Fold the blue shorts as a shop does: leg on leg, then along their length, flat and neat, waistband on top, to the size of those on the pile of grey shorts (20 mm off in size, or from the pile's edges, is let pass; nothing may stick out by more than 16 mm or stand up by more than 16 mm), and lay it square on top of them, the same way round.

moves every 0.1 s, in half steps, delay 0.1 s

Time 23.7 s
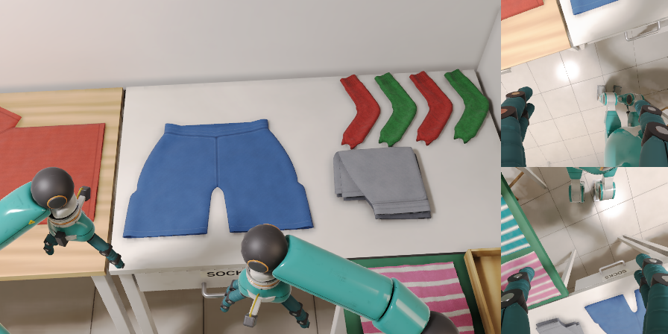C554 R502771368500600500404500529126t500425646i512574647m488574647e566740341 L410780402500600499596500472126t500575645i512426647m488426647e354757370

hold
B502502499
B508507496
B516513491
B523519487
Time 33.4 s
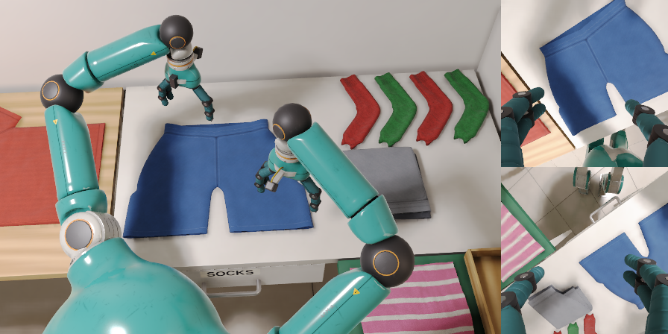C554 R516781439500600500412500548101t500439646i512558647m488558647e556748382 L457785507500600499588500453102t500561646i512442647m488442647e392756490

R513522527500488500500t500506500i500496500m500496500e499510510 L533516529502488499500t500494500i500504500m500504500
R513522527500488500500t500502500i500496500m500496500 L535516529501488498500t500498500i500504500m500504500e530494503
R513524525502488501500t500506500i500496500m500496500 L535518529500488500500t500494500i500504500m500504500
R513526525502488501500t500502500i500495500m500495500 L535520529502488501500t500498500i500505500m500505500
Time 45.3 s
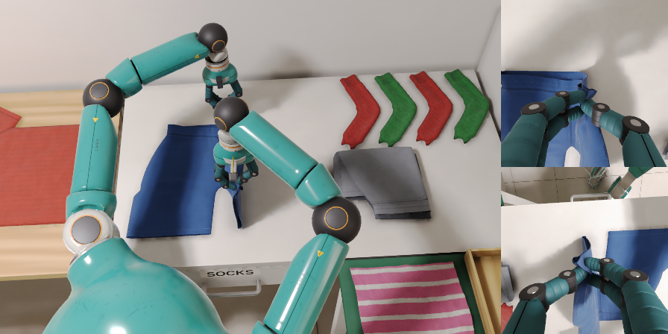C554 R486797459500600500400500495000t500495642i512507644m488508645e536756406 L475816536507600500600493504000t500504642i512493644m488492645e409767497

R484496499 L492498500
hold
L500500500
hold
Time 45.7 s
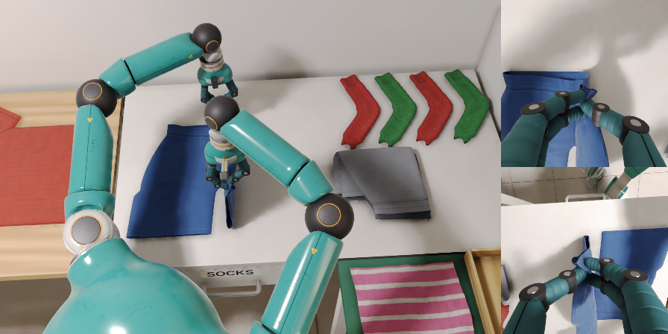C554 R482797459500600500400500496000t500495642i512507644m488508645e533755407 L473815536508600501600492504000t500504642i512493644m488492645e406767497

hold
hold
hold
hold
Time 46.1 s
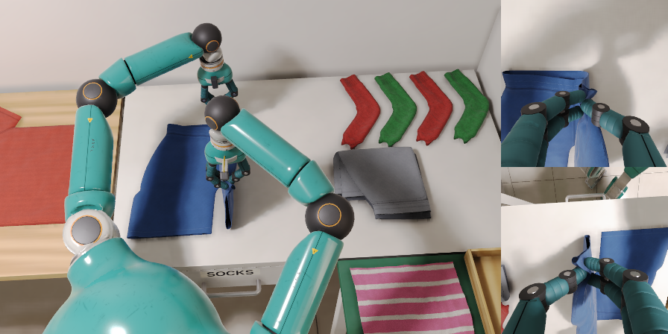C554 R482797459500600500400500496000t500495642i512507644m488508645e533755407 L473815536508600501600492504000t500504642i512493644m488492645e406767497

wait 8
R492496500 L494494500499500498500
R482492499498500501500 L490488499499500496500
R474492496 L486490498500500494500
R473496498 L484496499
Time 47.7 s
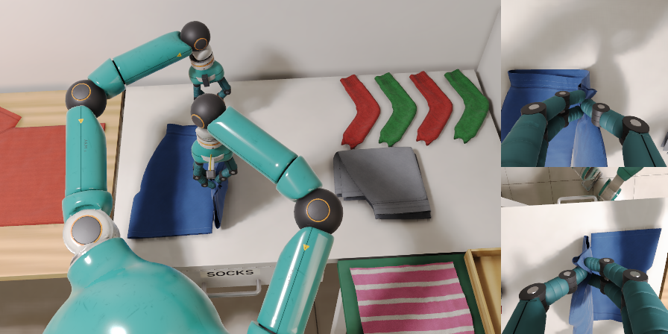C554 R473795459500600499400500496000t500495642i512507644m488508645e526754410 L468814536513599500599487504000t500504642i512493644m488492645e397767496

R463504497 L479500500499500496500
R463506497 L477502499499500496500
R461508497 L477504499499500496500
R459508496 L475504499499500496500
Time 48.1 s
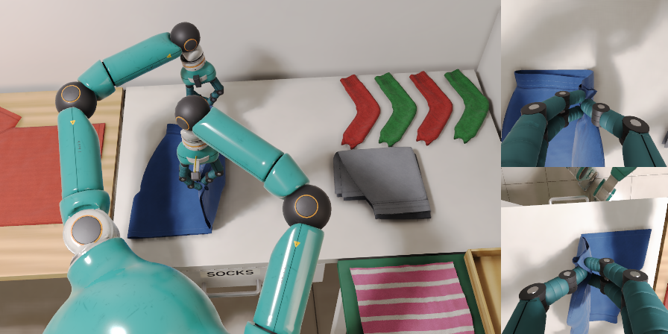C554 R466796458500600499400500496000t500495642i512507644m488508645e522754412 L464814536516599500599484504000t500504642i512493644m488492645e393768495

R459510498e469492505 L476506497500500494500
R459512498e469494505 L476506497
R459516496 L477508499501500496500
R459518496 L477510499500500494500
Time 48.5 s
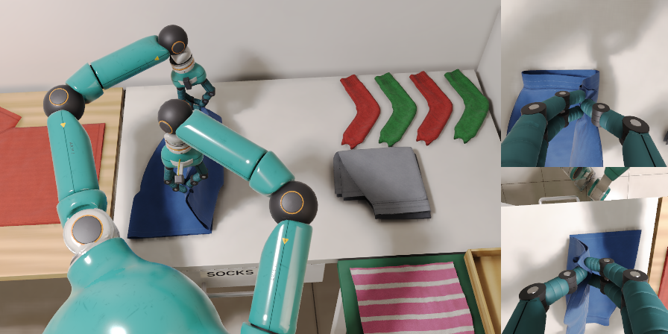C554 R456799458500600499400500496000t500495642i512507644m488508645e514754414 L458815535520598500598480504000t500504642i512493644m488492645e385769493

R461518499 L477510499500500494500
R459520498 L477510499500500494500
R461524497 L478512498500500494500
R463526497 L480514498
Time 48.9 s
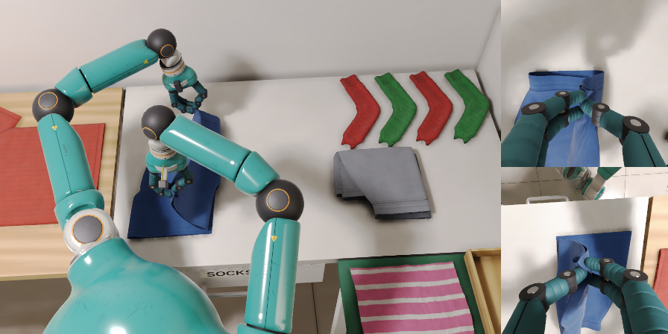C554 R447803457500600499400499495000t500495642i512507644m488508645e507756416 L453817535525597500597475504000t500504642i512493644m488492645e378770491

R465528498 L480516498501500496500
R467528499 L481516501500500494500
R470528497 L482516499500500494500
R471530498 L482518499500500494500
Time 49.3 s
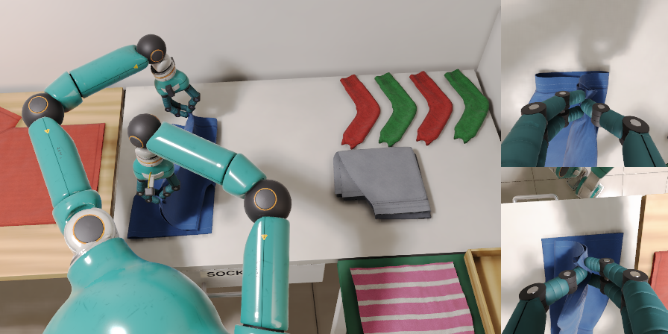C554 R439809457500600499400500495000t500495642i512507644m488508645e502759418 L449821535529596501596471505000t500504642i512493644m488492645e373771489

R473532498 L484518499502500494500
R475532499 L485518500501500496500
R478532498e484510504 L488518498499500496500
R482534499t500516492 L490520499500500494500
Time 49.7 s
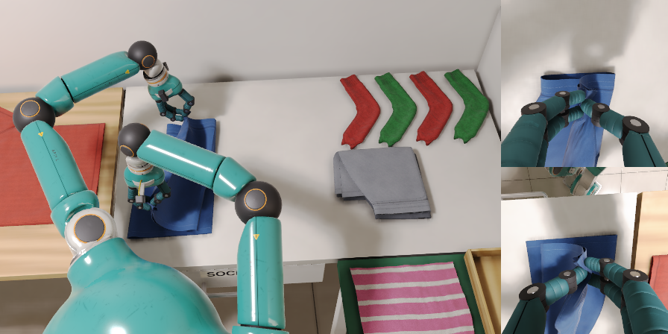C554 R434816456500600499400499495000t500495642i512507644m488508645e498762419 L446825534532595501595468504000t500504642i512493644m488492645e369772487

R484534497 L490520499500500494500
R484532497 L492518500
R488530498t500516491i500486493 L494518500501500496500
R490532499m500484493 L494520498500500494500
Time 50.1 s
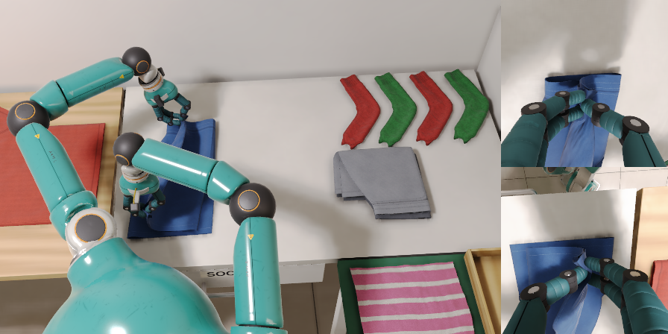C554 R430823456499600499400499495000t500495642i512508645m488509645e495766421 L444829534536593501593464504000t500504642i512493644m488492645e366773485

R492530500 L496518501
R494528500 L496516501501500496500
R496528499 L498516499501500496500
R496526499i500485493 L498516499499500496500
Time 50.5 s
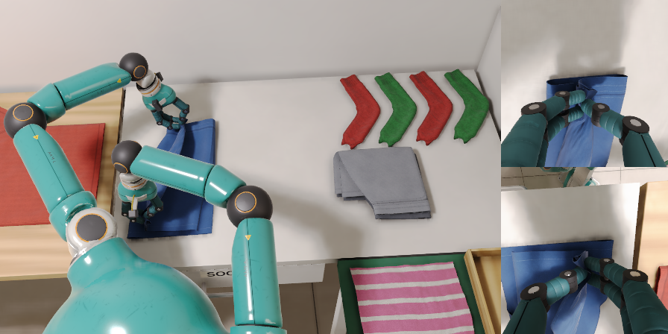C554 R429830456499600499400499495000t500495642i512508645m488508646e494769422 L443833534539592502592461504000t500504642i512493644m488492645e364773484

R498524499e495506503 L498516499499500496500
R498522499 L500514500
R500520500 L500512500501500498500
R500518500 L502510501501500498500
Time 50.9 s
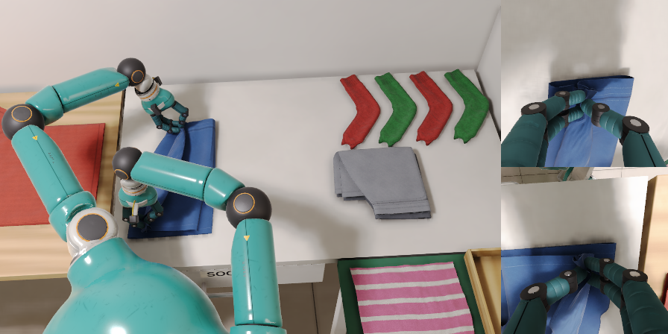C554 R428835456499600499400499495000t500495642i512507645m488508646e494771422 L443836534541591501591459504000t500504642i512493644m488492645e364774484

R500510500 L500506500501500498500
R500504500
hold
hold
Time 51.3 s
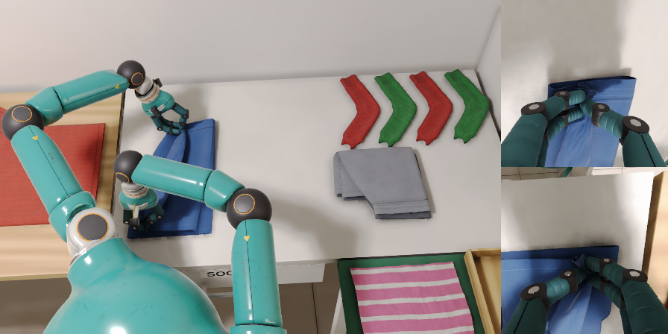C554 R428837456499600499400499495000t500495642i512507645m488508646e494772422 L443837534542591502590457504000t500504642i512493644m488492645e363774483

hold
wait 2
R504490499501500498500 L502494501499500502500
R508480500 L502488501501500504500
R512474502 L504484501501500504500
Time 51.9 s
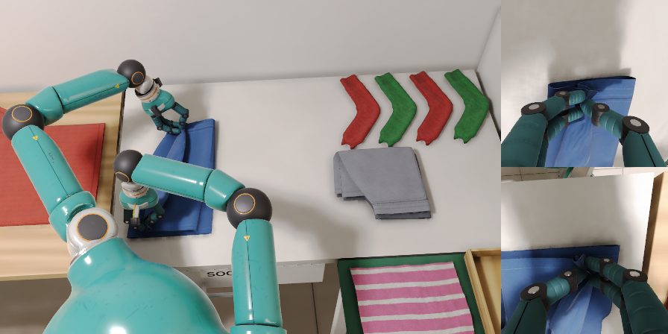C554 R429836456500600500400500495000t500495642i512507645m488508646e494771422 L443836534542591501591458504000t500504642i512493644m488492645e364774484

R516468501 L506480500501500504500
R521464500 L506478500500500506500
R523462501 L508476500500500506500
R527462502e524472490 L510476501500500506500
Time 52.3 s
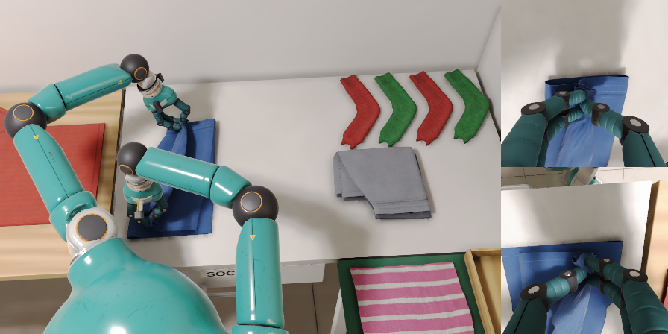C554 R433827456500600500400500495000t500495642i512507645m488508646e499767421 L444831534537593502593463504000t500504642i512493644m488492645e366773485

R533460501e526472491 L512474502500500508500
R537458501 L515474500498500508500
R541460502 L518476501498500508500
R543460502 L521476500500500508500
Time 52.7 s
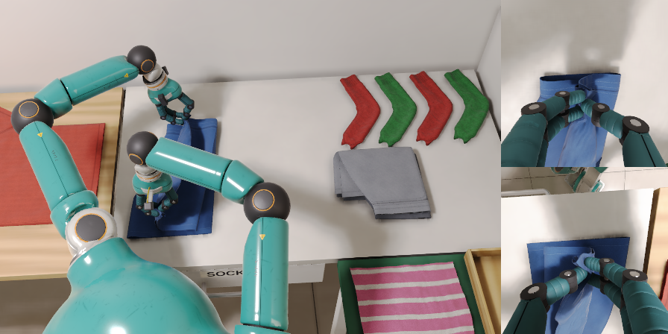C554 R441819456500600500400500495000t500495642i512507645m488508646e505762419 L447825534532595501595468504000t500504642i512493644m488492645e370772487

R545460503 L523476501500500508500
R545462503 L527476502500500506500e533488514
R546464501 L529476502500500506500
R544468500 L529480500500500508500
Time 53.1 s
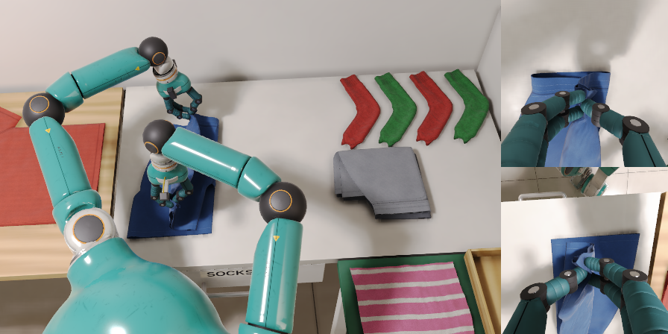C554 R451810457500600500400500495000t500495642i512507645m488508646e513759417 L453820535527596501596473504000t500504642i512493644m488492645e377770490

R543472502 L531484501500500508500
R543474502 L533484501500500508500
R545476503e530486484 L533486501500500508500
R545482503 L533488501500500506500
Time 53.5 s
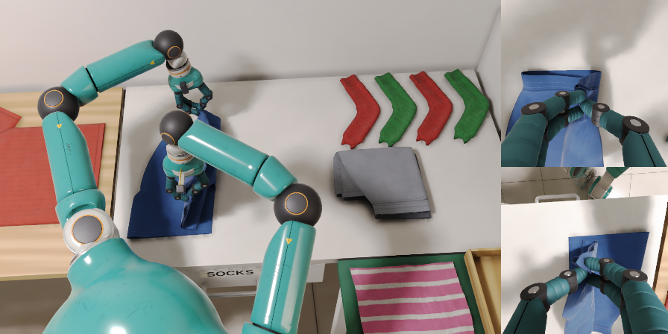C554 R459805457500600500400500495000t500495642i512507645m488508646e518757415 L459817535521598501598479504000t500504642i512493644m488492645e384769493

R543486502 L533490501500498506500
R541488502 L533492501500500506500
R541490502 L531494501500500506500
R539494501 L527496502500500506500
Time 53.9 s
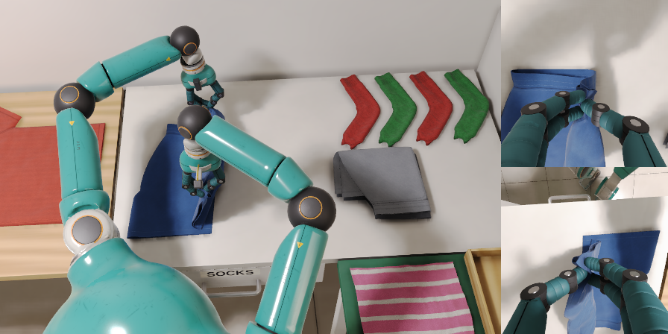C554 R470802458500600500400500495000t500495642i512507645m488508646e526756411 L466815535516599500599484504000t500504642i512493644m488492645e395768496

R535496502 L525498501500500506500
R530498503 L523500501501500504500
R525500501 L518500501
R506500500 L504500501
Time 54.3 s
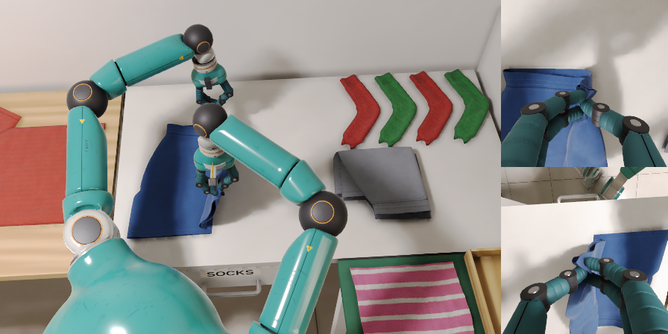C554 R477802458500600500400500496000t500495642i512507645m488508646e531757409 L471815535513599501599487504000t500504642i512493644m488492645e401768496

R488498498 L492500500
R477500499502500499500 L484500499501500498500
R475502499 L482502499499500496500
R474502496500500500500 L480502498499500496500
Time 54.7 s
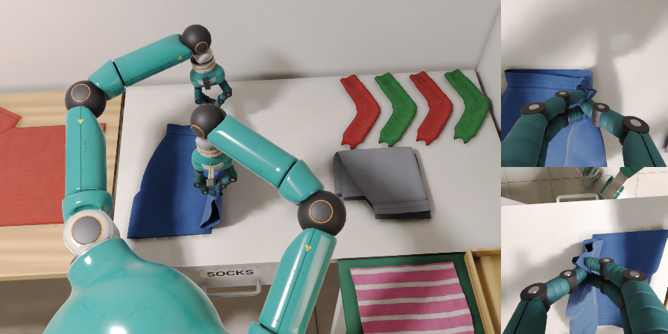C554 R474801458501600501400501496000t500495642i512507645m488508646e530756410 L469815535514599501599486504000t500504642i512493644m488492645e399768496

R471504498e482494505 L480502498499500496500
R471506498 L479502500499500496500
R470506497 L477504499501500496500
R467508499 L475506499501500496500
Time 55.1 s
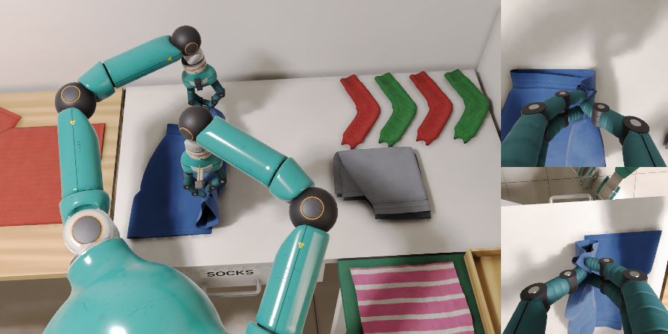C554 R467803457501600500400501495000t500495642i512507645m488508646e524755412 L464816535517599501598483504000t500504642i512493644m488492645e392768495

R467510499 L475506499500500494500
R467512499 L475508499500500494500
R467514499 L473508498500500494500
R466516496 L475510499500500494500
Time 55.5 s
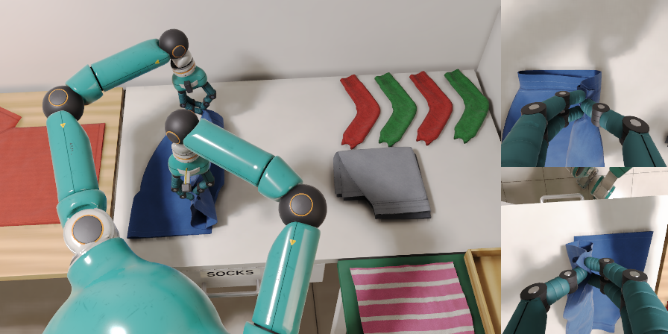C554 R460805457501600500400501495000t500495642i512507645m488508646e519756414 L458817535522598501598478504000t500504642i512493644m488492645e384770493

R466518496 L475512499500500494500
R467520499 L475514499500500494500
R469524499 L475514499
R471526498 L477514499499500496500
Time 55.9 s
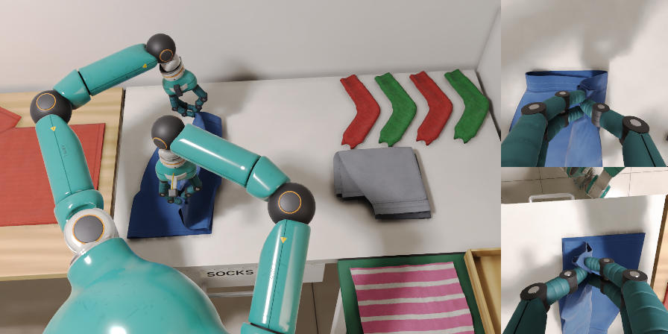C554 R453809457501600500400501495000t500495642i512507645m488508646e515758416 L454820534526597501597474504000t500504642i512493644m488492645e379771491

R471526498e479504506 L479516500500500494500
R471528498 L479516500500500492500
R473528498 L480518498500500494500
R478530498 L482520499502500494500
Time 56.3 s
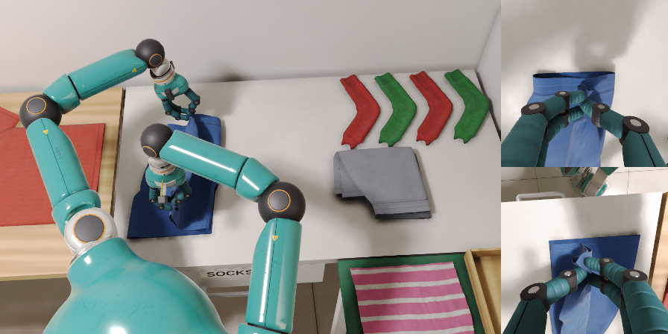C554 R446816456501600500400501495000t500495642i512507645m488508646e510760418 L449824534530595501595470505000t500504642i512493644m488492645e372772488

R480530498 L484520499502500494500
R482532499 L485520500500500494500
R484532499 L487518500500500494500
R486532498 L487520500499500496500
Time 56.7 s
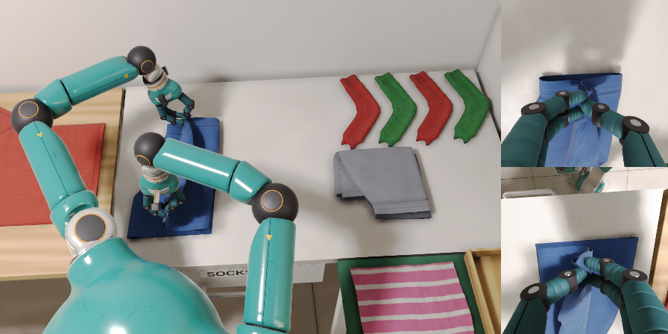C554 R443822456501600500400501495000t500495642i512507645m488508646e507763419 L446827534534594502594466504000t500504642i512493644m488492645e369772487

R488530498 L490520499499500496500
R490530499 L492518500502500494500
R492530500 L494518500502500494500
R494528500e495508503 L494518500499500496500
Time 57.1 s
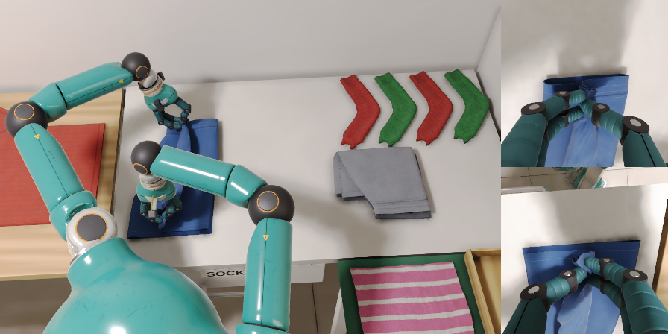C554 R440829455501600500400501495000t500495642i512507645m488508646e505768421 L444832534538592502592462504000t500504642i512493644m488492645e365773484

R496526499 L496516501499500496500m500514494
R496524499 L496516499
R496522499 L498514499501500496500
R500520500 L500512500t500485492i500514494
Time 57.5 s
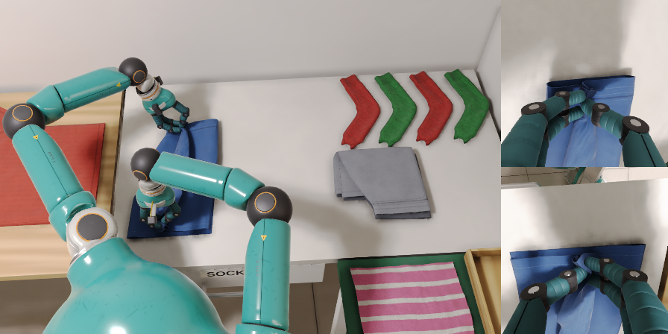C554 R439835455500600500400500495000t500495642i512507645m488508646e505770422 L443836534541591502591459504000t500504642i512493644m488492645e364773484

R500518500 L500510500501500498500
R500510500
Lt500484491m500514493
R500500500 Lm500515493
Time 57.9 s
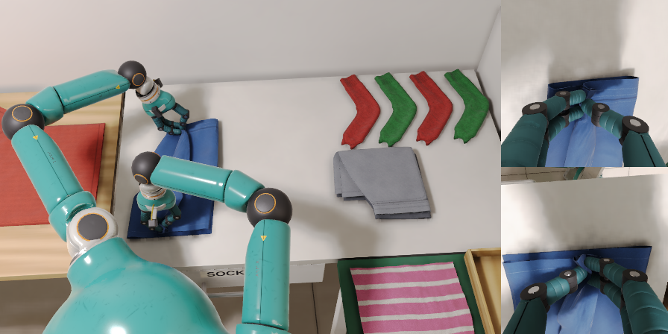C554 R439837455500600500400500495000t500495642i512507645m488508646e505771422 L443837534542591502591458504000t500504642i512493645m488492645e364773484

hold
L500502500
Li500514493
hold
Rt500516491i500486493 Lm500514493
Rt500510495i500491496m500489495 L500500500499500502500t500491495i500509496m500509496
R500500500499500502500t500497501i500501500m500500499 L500498500498500506500t500503501i500498500m500499500
Rt500490503i500507502m500506501 L502498501500500508500t500511503i500492501m500493501
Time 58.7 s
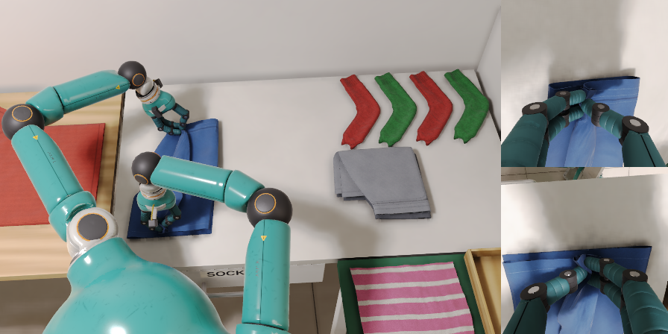C554 R439837455500600500400500495000t500495642i512507645m488508646e505771422 L443837534541591502591459504000t500505642i512493645m488492645e364773484

R498500499499500504500t500488503i500508502m500508501 L502498501499500510500t500513504i500490502m500491502
Rt500487502i500510501m500509501 L502498501500500513500t500515503i500490502m500490501
R500498500501500502500t500493501i500506500m500505501 L500498500500500513500t500508501m500494501
R500498500501500504500t500495500i500506500m500505500 L500500500498500512500t500505500i500495500m500495500
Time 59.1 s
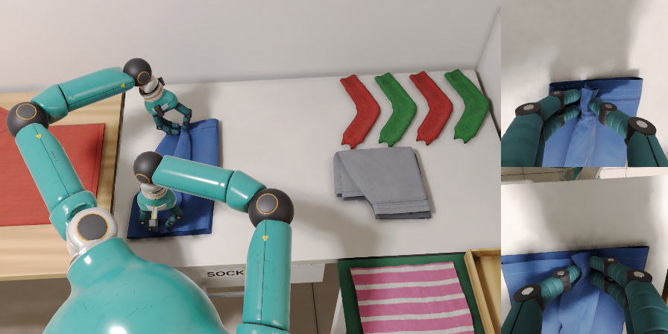C554 R439837455498600500400498495017t500482645i512516647m488516646e506772422 L443837534533594502594467504019t500519646i512484647m488483647e367773486

Rt500496500i500505500m500505500 L502500501498500514500t500503500i500495500m500496500
R498500501499500504500t500496500i500505500m500505500 L502498501500500515500t500503500m500496500
Rt500496500i500504500m500505500 L502498501500500515500t500504500i500495500m500495500
R498500499501502504500t500496500i500504500m500505500 L500498500499500516500t500504500i500496500m500496500
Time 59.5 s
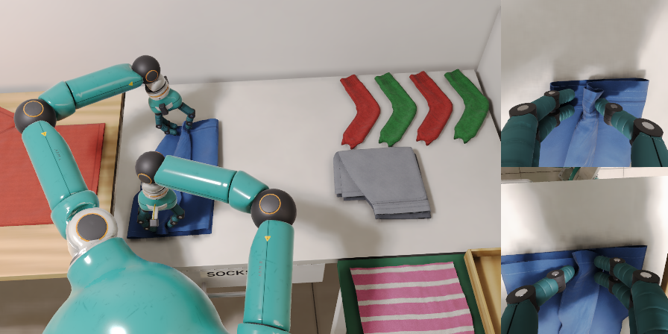C554 R438837455495600500400495495027t500477646i512522647m488521647e507772422 L443836534523597501597477505028t500523646i512479647m488478647e371774489

R498500499501502504500t500496500i500504500m500505500 L502498499499500516500t500504500i500496500m500496500
R500498500499500504500t500496500i500504500m500505500 L502498501500500515500t500504500i500496500m500496500
R498498499499498504500t500496500i500505500m500504500 L502498501500500515500t500504500i500496500m500496500
R498500499501500504500t500496500i500505500m500504500 L500498500499500516500t500504500i500495500m500495500e526492510
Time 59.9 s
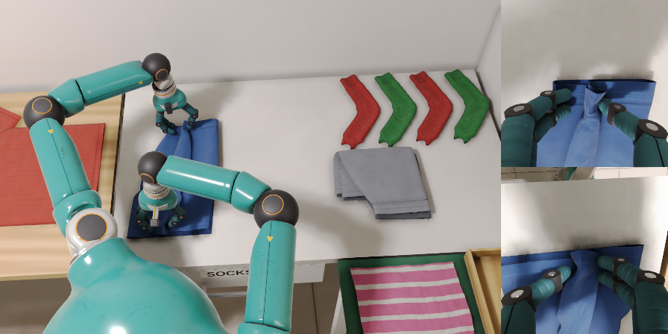C554 R438837455492600500400492496037t500473646i512526647m488527647e509773422 L443836534512599501599488505037t500528646i512474647m488474647e376774491

R498500499501500504500t500496500i500505500m500504500 L502498501499500516500t500504500i500496500m500496500
R499498502499500504500t500495500i500504500m500504500 L502498501500500515500t500504500i500495500m500495500
R498498501499500504500t500495500i500504500m500504500 L500500500498500514500t500504500i500496500m500496500
Rt500495500i500504500m500505500 L500500500498500512500t500505500i500495500m500495500
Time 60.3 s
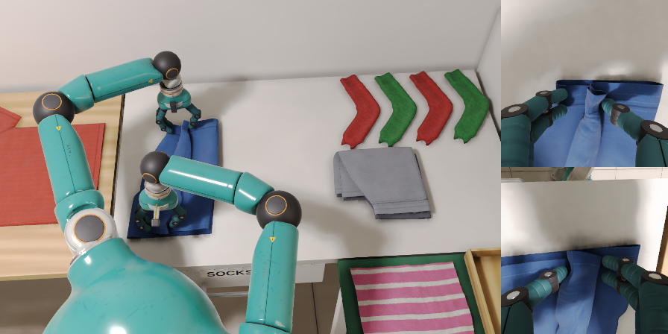C554 R437837455490599500401490496046t500468646i512531647m488531647e510774422 L443836534501600500600499505046t500532646i512469647m488469647e381773493

R500500500501500502500t500496500i500504500m500505500 L500500500500500513500i500496500
R500500500501500504500t500496500i500505500m500505500 L501500498500500513500t500505500i500495500m500495500
Rt500496500i500505500m500504500 L502500499499500510500t500504500i500496500m500496500
R498500499499500502500t500495500i500505500m500504500 L502500501500500508500t500505500i500495500m500495500
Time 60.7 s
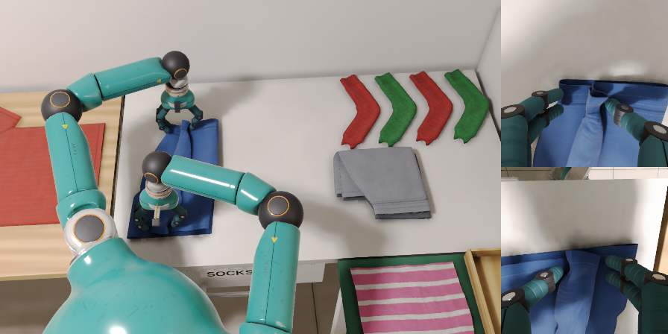C554 R437836455487599500401487496057t500463646i512536647m488536647e511774422 L443836534491600500599509505057t500538646i512464647m488464647e386772495

R498500499499500502500 L500500500500500508500t500503500
Rt500498500 L500500500
hold
Rm500501500
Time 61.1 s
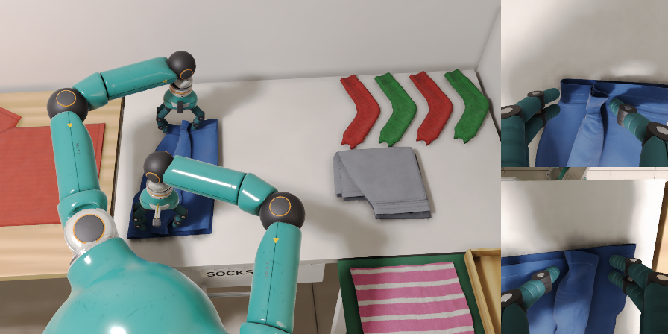C554 R437836455486599500401486496064t500459646i512540647m488540647e511775422 L443836534486599499599514504064t500541646i512460647m488460647e388773495

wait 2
R503500503 L503500497
R507500506 L504500493
R508500507499500502500 L507500492499500502500
R510500509 L507500492
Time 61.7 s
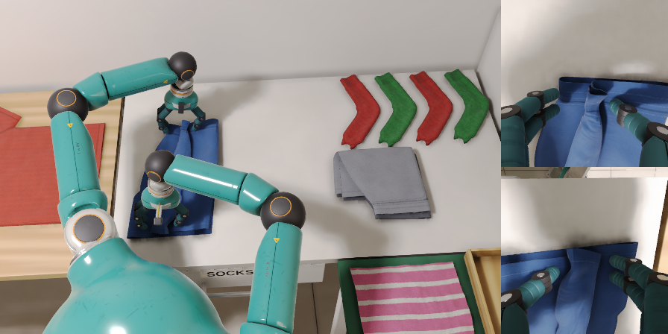C554 R438836456485599499401485496064t500459646i512540647m488540647e512775422 L444836533486599499599514504064t500541646i512460647m488460647e388772495

R509500511 L509500490
R509500511 L507500490499500502500
R509500511499500502500e509498497 L505500489
R509502511 L506500487499500502500
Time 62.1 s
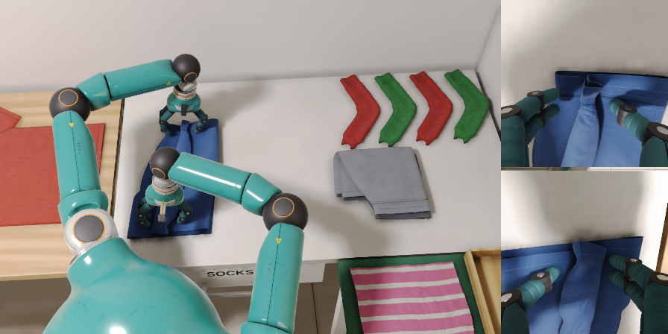C554 R440836459484599499401484496064t500459646i512540647m488540647e513775422 L445836531485599499599515504064t500541646i512460647m488460647e389772495

R507502512499500502500 L506500485501500502500
R504500514 L506500487
R504500516501500502500 L504500487499500502500
R501502517 L503500484
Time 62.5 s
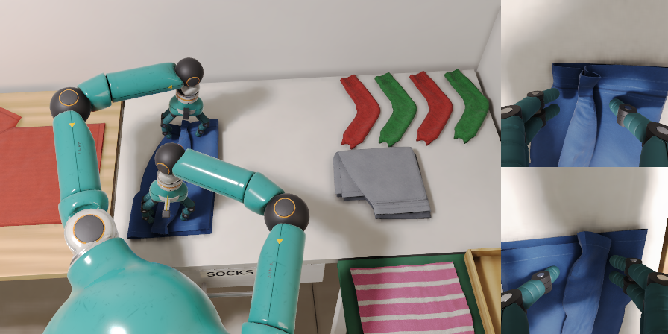C554 R441837462483599499402483496064t500459646i512540647m488540647e514776422 L446836528483599499598517505064t500541646i512460647m488460647e389772495

R502502521 L502500480
R499502523 L499502477
R499502525 L499502475
R499502523 L499502477
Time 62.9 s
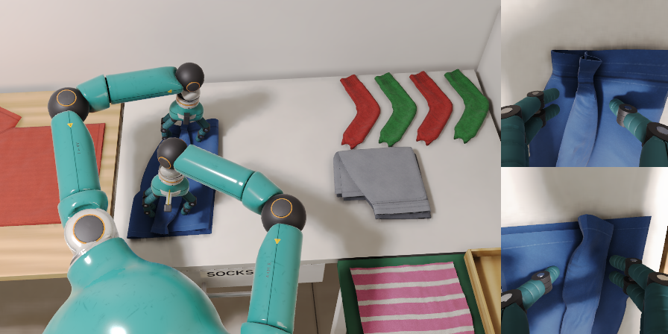C554 R441837467483598499402483496064t500459646i512540647m488540647e511778422 L446836523483599499598517505064t500541646i512460647m488460647e388772495

R501500517 L499502481
R499500510 L498502485
R493500504 L497502491
R487500500 L492500498
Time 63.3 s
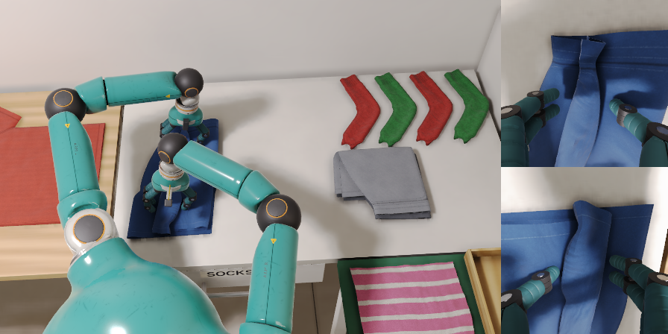C554 R441837469483598499402483496064t500459646i512540647m488540647e509778423 L446836519483599499598517504064t500541646i512460647m488460647e386772494

R482500499 L485500500
R478500498 L480500498
R471500498 L475502499
R471500500 L473500500
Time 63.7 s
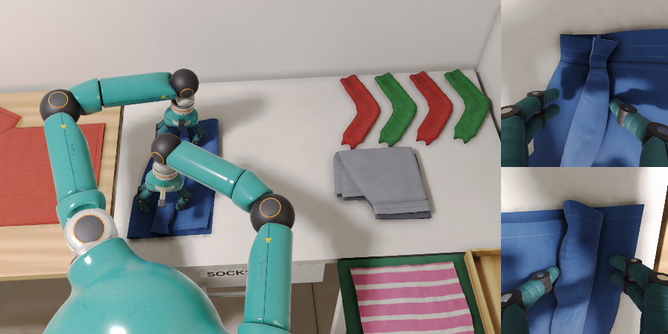C554 R437837469483599500402483496064t500458646i512540647m488540647e506778423 L443836519483599499598517504064t500541646i512460647m488460647e384772494

R473500498 L473500498
R473500498 L475500499
R475500499 L477500499
R477500499e477494501 L477500499
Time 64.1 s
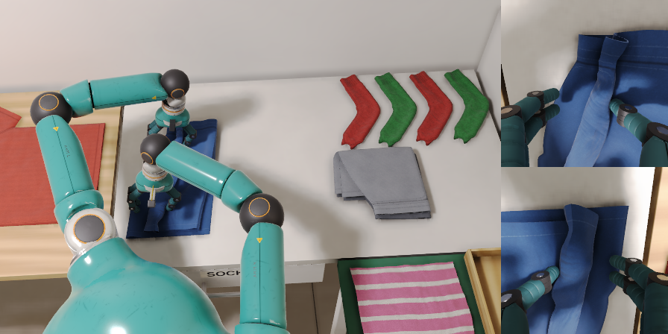C554 R431837469483599499402483496065t500458646i512540647m488540647e501779424 L437836519483599499598517504064t500541646i512460647m488460647e379772492

R478500498 L477500499
R478500498 L477500499
R479500500 L479500500
R477498499 L482498499
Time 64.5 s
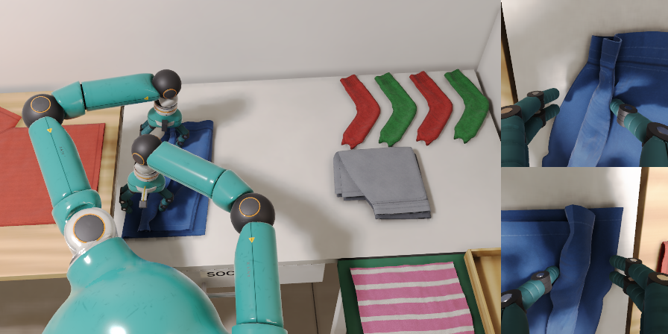C554 R426837468483599500402483496065t500458646i512540647m488540647e496778424 L432836519483599499598517504065t500541646i512460647m488460647e375772490

R480498498 L480498498
R480498498 L479498500
R479498500 L479496500
R480498498 L482496499
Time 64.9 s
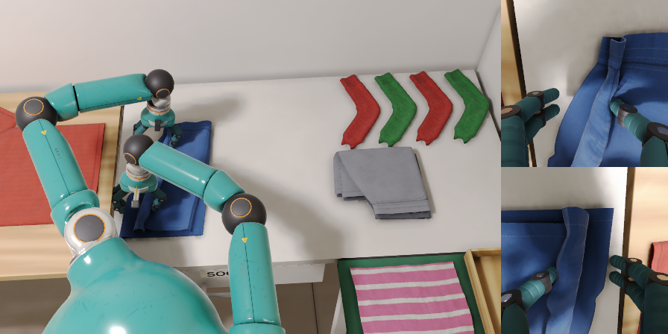C554 R421837468483598500402483496065t500458646i512540647m488540647e490778423 L427836519483599499598517504065t500541646i512460647m488460647e370772487

R482498499 L482498499
R484498499 L484498499
R482498499 L484498499
R484496499 L484496499
